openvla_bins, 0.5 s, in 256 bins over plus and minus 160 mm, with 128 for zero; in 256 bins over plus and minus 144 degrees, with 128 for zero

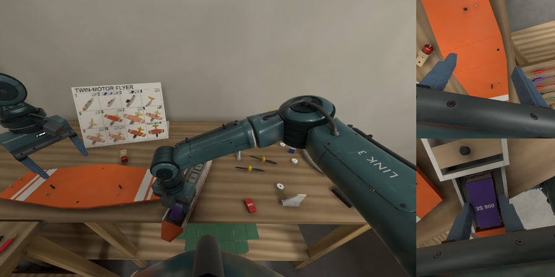R -93 218 459, 2 78 63, 95 18 -26, 39. L -404 67 402, 0 79 62, -50 54 -68, 85. Base. Head 0 38. Camera 495, 0 -79 -62

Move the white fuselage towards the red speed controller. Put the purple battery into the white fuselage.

130 118 120 128 128 128 98 128 128 128 128 128 128 196 128 128 128 128 128
